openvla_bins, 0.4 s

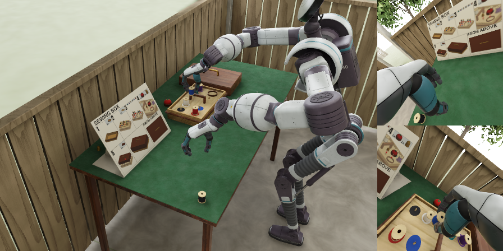R 15 -209 2022, -1 81 59, -91 -25 33, 24, tips 21 33 154, 29 80 154, 6 75 154. L 42 108 1600, -1 81 58, 99 -7 12, 57, tips 21 -19 153, 30 -97 155, 6 -97 155. Base. Camera 1158, 1 -81 -58

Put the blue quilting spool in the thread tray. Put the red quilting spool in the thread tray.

149 143 115 129 132 130 20 128 128 128 128 128 128 128 128 128 132 175 81 127 108 114 124 128 128 128 128 128 128 128 128 128 128 128 128
